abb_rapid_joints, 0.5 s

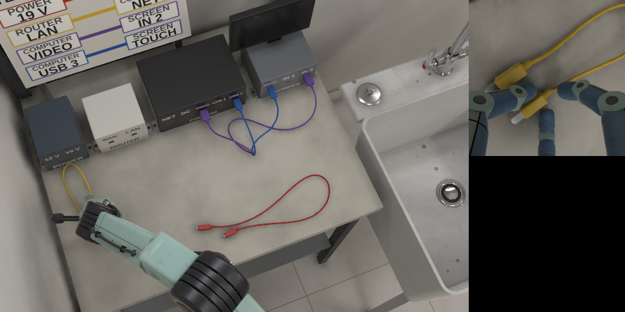R joints -24 33 88 -24 30 99, 582 225 24, 38 2 -93, 50 -85 19, 26, tips 0 -21 147, 19 11 147, -18 10 146. Torso joints 182. Base. Camera 83 145 1454, 31 -18 -93, -48 -88 1
MoveAbsJ [-23.6,33.2,87.8,-23.9,30.1,98.7], vmax, fine, tool0;
g_MoveTo 26.4;
Set_thumb [0.0,-21.0,146.7];
Set_index [18.5,10.7,146.5];
Set_middle [-18.4,10.5,146.3];
Set_torso [181.5];
Set_base [0.0,0.0,0.0];

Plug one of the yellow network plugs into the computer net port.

MoveAbsJ [-23.4,34.2,87.3,-24.0,29.5,98.8], vmax, fine, tool0;
g_MoveTo 18.1;
Set_thumb [0.0,-16.5,146.9];
Set_index [14.6,8.7,146.5];
Set_middle [-15.0,8.6,147.1];
